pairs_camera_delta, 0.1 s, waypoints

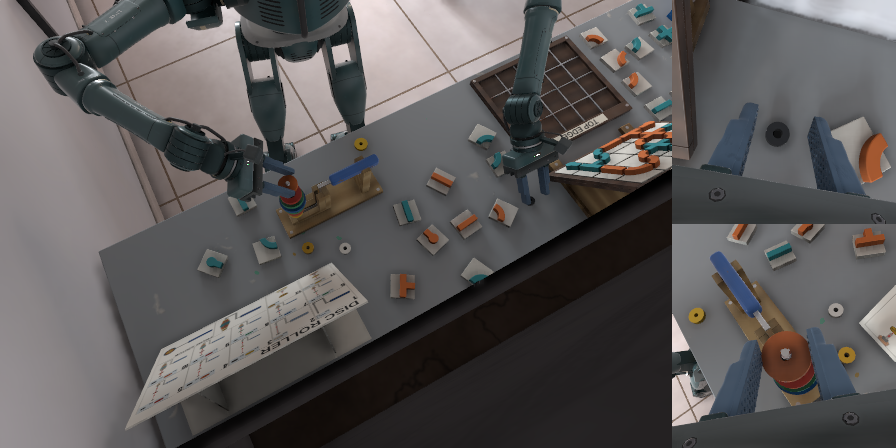R -97 -83 860, 73 21 66, 4 94 -34, 38. L 466 -70 1012, 33 83 44, -89 43 -15, 42. Base. Camera 981, -2 -34 -94

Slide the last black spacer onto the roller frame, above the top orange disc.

R: position x=+0 y=+9 z=+25 rotation rx=+0.4 ry=-0.7 rz=+0.7 grip=-9 | L: position x=+1 y=+8 z=+17 rotation rx=+0.1 ry=+0.0 rz=+0.0 | base forward=+0 left=+0 turn_left=+0.0
